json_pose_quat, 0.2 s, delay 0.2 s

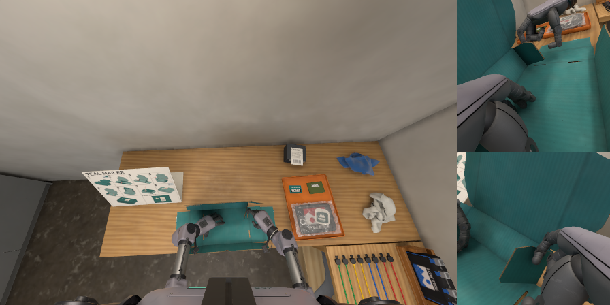R 189 -123 849, 16 44 -88, 87 36 34, 29, tips 16 16 108, 24 76 110, 5 44 74, -11 40 66, -27 38 60. L 127 82 817, -19 -25 -95, -64 77 -7, 96, tips 16 14 122, 26 -105 124, 5 -106 125, -16 -108 121, -40 -102 103. Base. Head 0 69. Camera 216 0 1793, 36 0 -93, 0 -100 0
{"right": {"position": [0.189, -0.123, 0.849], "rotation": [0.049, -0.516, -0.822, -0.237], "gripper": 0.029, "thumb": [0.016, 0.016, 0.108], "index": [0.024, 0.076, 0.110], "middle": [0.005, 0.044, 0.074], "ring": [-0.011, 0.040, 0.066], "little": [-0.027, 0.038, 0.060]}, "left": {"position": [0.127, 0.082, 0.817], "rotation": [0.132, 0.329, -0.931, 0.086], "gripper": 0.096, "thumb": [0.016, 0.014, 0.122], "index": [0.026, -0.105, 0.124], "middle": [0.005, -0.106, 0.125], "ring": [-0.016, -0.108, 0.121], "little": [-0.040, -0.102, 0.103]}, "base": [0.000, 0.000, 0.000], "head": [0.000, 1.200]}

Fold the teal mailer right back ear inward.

{"right": {"position": [0.220, -0.073, 0.842], "rotation": [0.015, -0.547, -0.793, -0.267], "index": [0.024, 0.076, 0.109]}, "left": {"position": [0.125, 0.083, 0.807], "rotation": [0.131, 0.320, -0.933, 0.097], "gripper": 0.089, "thumb": [0.004, -0.002, 0.125], "middle": [0.005, -0.107, 0.125], "ring": [-0.015, -0.098, 0.124]}, "head": [-0.001, 1.200]}
